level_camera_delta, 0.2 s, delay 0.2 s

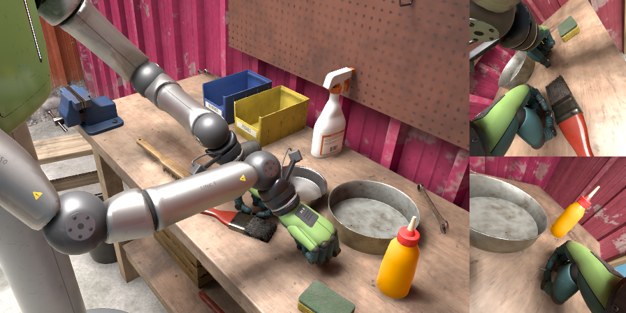R 166 638 584, 11 99 2, 83 -8 -56, 0, tips 17 37 106, 19 52 108, 7 44 69, -10 41 61, -21 40 55. L 46 637 707, 2 100 7, -92 -1 40, 6, tips 18 -31 107, 18 -61 108, 6 -44 69, -10 -41 61, -21 -40 55. Camera 636, 0 56 83, 100 0 0

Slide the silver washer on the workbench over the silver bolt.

R500484500t500502499i500498499m500500500r500500500l500500500 L500484500500500500496t500498499i501503499m500500500r500500500l500501500
